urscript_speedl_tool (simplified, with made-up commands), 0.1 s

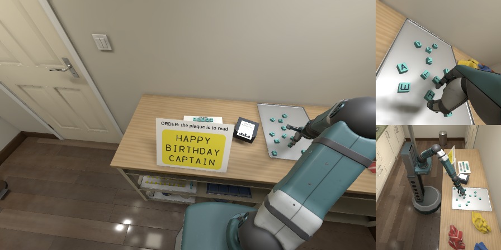R 585 700 459, -5 99 -9, 66 11 74, 20, tips 15 22 124, 16 72 126, 6 43 74. Base. Camera 747, 0 77 64, 100 0 0

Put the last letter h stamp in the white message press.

speedl(in_tool([-0.004, -0.002, 0.032, -0.06, 0.05, 0.10]), a=5)
rq_move(201)
set_thumb([0.000, 0.000, 0.000])
set_index([0.000, 0.000, 0.000])
set_middle([0.000, 0.000, 0.000])
set_base([0.000, 0.000, 0.00])
